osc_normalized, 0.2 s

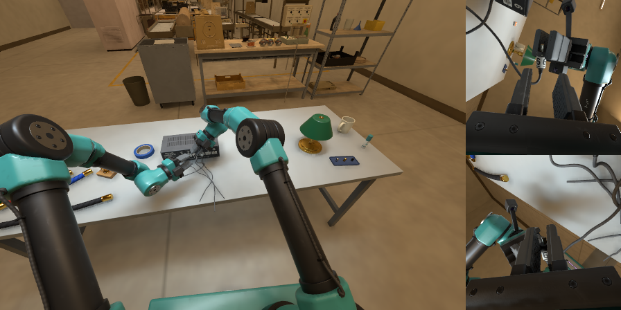R 698 128 927, -35 70 -62, 5 -65 -76, 13. L 634 156 935, 68 -73 -3, 20 15 97, 30. Camera 52 -7 1506, 72 -6 -69, -9 -100 0

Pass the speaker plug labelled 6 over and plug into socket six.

[-0.006, 0.000, -0.004, 0.005, 0.010, 0.013, 0.99, -0.002, -0.032, -0.023, -0.203, -0.049, 0.080, 0.35]
